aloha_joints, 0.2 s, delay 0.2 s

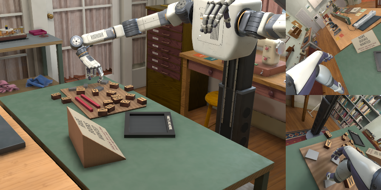R joints 44 60 -45 48 100 -103 -129, 444 -539 57, 0 0 -100, -36 93 0, 52, tips 15 14 124, 24 81 125, 6 80 125, -10 40 66, -22 39 59. L joints 115 70 -72 108 88 -98 37, 478 346 500, 0 0 -100, -100 0 0, 96, tips 15 12 123, 21 -106 124, 4 -106 125, -13 -107 122, -28 -104 102. Torso joints 798. Base. Camera 1408 1172 744, -56 -74 -37, -80 60 1
[2.008, 1.222, -1.250, 1.888, 1.541, -1.710, 0.654, 1.00, 0.015, 0.012, 0.123, 0.021, -0.106, 0.124, 0.004, -0.106, 0.125, -0.013, -0.107, 0.122, -0.028, -0.104, 0.102, 0.775, 1.052, -0.788, 0.846, 1.754, -1.801, -2.258, 0.54, 0.015, 0.014, 0.124, 0.024, 0.081, 0.125, 0.006, 0.080, 0.125, -0.010, 0.040, 0.066, -0.022, 0.039, 0.059, 0.798, 0.000, 0.000, 0.000]

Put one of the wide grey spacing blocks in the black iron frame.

[2.009, 1.224, -1.249, 1.892, 1.543, -1.712, 0.656, 1.00, 0.015, 0.012, 0.123, 0.021, -0.106, 0.124, 0.004, -0.106, 0.125, -0.013, -0.107, 0.122, -0.028, -0.104, 0.102, 0.716, 1.124, -0.778, 0.946, 1.779, -1.817, -2.300, 0.54, 0.015, 0.013, 0.124, 0.024, 0.081, 0.125, 0.006, 0.080, 0.125, -0.010, 0.040, 0.067, -0.021, 0.039, 0.059, 0.798, 0.000, 0.000, 0.000]
